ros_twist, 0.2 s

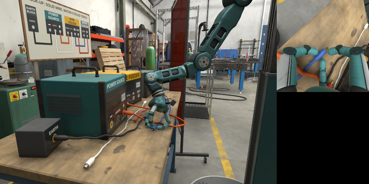R 377 330 10, 2 61 -79, 87 37 31, 31, tips 0 -23 136, 20 12 136, -22 13 137. Base. Camera 116 1028 344, 42 -88 -22, -90 -43 -1

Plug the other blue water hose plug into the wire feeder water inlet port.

twist: {linear: {x: 0.000, y: 0.000, z: 0.000}, angular: {x: 0.01, y: 0.00, z: 0.02}}
gripper: {position: 0.022}
thumb: {thumb_x: 0.000, thumb_y: 0.010, thumb_z: 0.000}
index: {index_x: -0.010, index_y: -0.005, index_z: 0.000}
middle: {middle_x: 0.005, middle_y: 0.000, middle_z: 0.000}
cmd_vel: {linear: {x: 0.000, y: 0.000}, angular: {z: 0.00}}
